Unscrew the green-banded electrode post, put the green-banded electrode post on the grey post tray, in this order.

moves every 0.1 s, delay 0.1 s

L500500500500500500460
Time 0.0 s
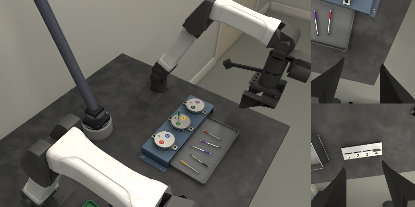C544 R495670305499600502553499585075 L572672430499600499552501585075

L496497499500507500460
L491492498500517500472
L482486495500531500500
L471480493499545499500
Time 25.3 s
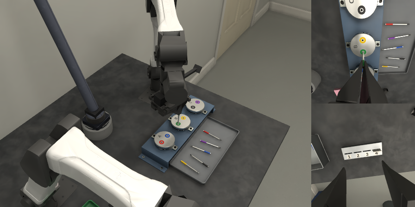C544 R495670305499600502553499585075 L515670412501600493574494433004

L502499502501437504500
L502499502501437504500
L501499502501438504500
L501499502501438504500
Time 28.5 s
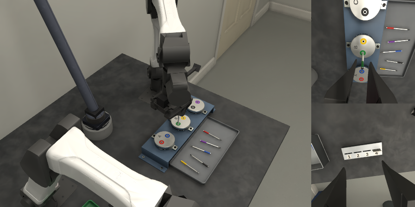C544 R495670305499600502553499585075 L515669412500600495564496423026

L501499503500562495500
L501499502501557496500
L500500502501539497500
hold
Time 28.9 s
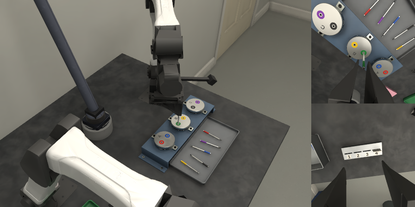C544 R495670305499600502553499585075 L515669412500600494487494401018

hold
hold
L502499503500501499488
hold
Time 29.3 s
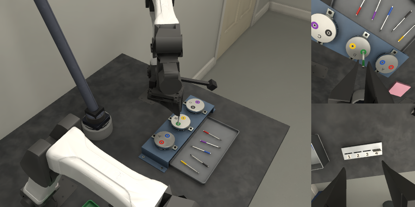C544 R495670305499600502553499585075 L515669412501600494473495404018

L502499502
L502499502500500499497
hold
hold
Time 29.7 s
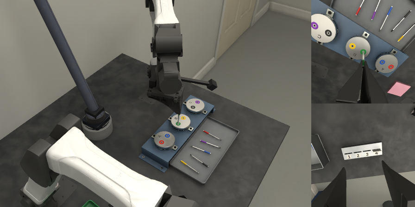C544 R495670305499600502553499585075 L515669412501600494473495404004

L502499503500496499507
L503500502500477501500
L503500503500455502500
L502500502501442502500
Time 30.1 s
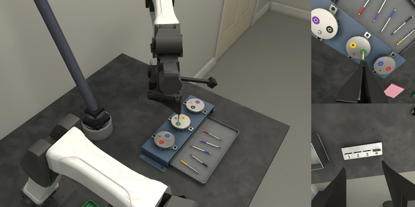C544 R495670305499600502553499585075 L515669412500600493491493401004

L503500503501438502500
L503500503501437502500
L503499503501437503500
L502499503501437503500
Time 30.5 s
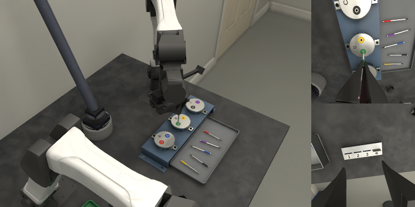C544 R495670305499600502553499585075 L515669412500600493566494425004

L502499502501437503500
L502499502501437503500
L501499502501438504500
L501499502501439504500
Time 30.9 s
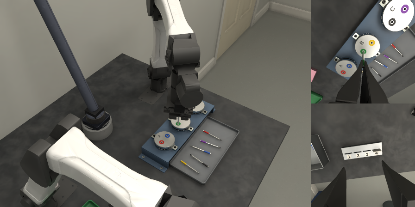C544 R495670305499600502553499585075 L515670412501600493600499500004

L500499502501438504500
L500499502501438504500
L499500502500439505500
L498500502499438505500
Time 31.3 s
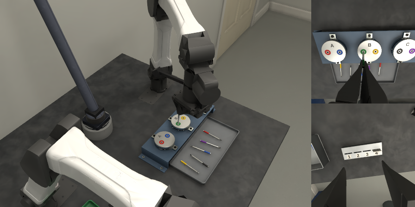C544 R495670305499600502553499585075 L516670412502600494567503574004

L498501502499438505500
L498501501499438505500
L497501501499438505500
L497502500499439505500
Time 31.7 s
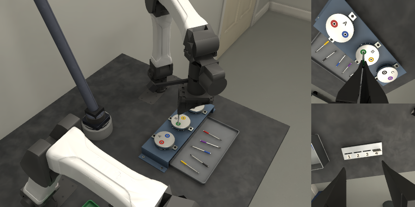C544 R495670305499600502553499585075 L516670412503600495489506599004

L498503500498442505522
L498502500499462504500
L499503500500486502500
L498501499500519500500
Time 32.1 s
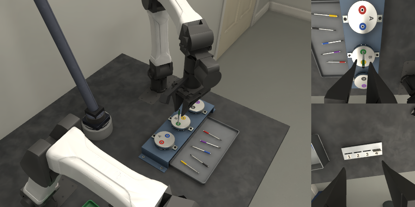C544 R495670305499600502553499585075 L516670412502600495432505573026

L497501499500544499500
L498499497500558498500
L500497496499561497500
L501497496499560497500
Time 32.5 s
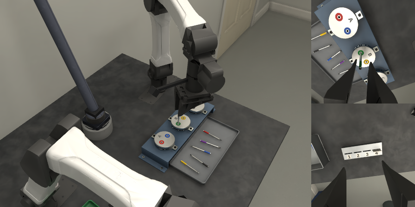C544 R495670305499600502553499585075 L515670413502600496484505599026

L499498496500562497500
L499498496500562497500
L499498497501562497500
L500499498501561497500
